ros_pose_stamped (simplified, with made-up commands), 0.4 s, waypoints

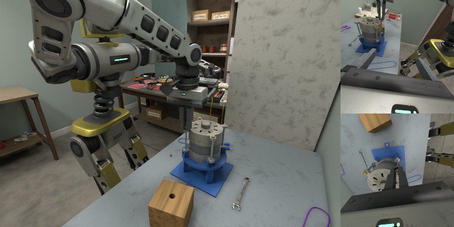R 430 -100 189, 0 0 -100, -100 8 0, 9. L 374 194 198, -18 -92 -35, -98 19 0, 110. Base. Camera 592 -541 426, -41 83 -39, 90 43 -2
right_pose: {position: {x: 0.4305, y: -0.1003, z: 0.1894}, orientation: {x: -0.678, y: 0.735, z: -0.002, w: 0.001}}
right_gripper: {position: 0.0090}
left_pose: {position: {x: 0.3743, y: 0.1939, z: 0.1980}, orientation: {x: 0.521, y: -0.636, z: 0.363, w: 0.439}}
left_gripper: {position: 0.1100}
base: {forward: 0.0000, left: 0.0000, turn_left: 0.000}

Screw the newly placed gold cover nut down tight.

right_pose: {position: {x: 0.4302, y: -0.0989, z: 0.1894}, orientation: {x: -0.682, y: 0.732, z: 0.002, w: -0.001}}
right_gripper: {position: 0.0190}
left_pose: {position: {x: 0.3743, y: 0.1944, z: 0.1979}, orientation: {x: 0.521, y: -0.636, z: 0.363, w: 0.439}}
base: {forward: 0.0001, left: -0.0001, turn_left: 0.000}
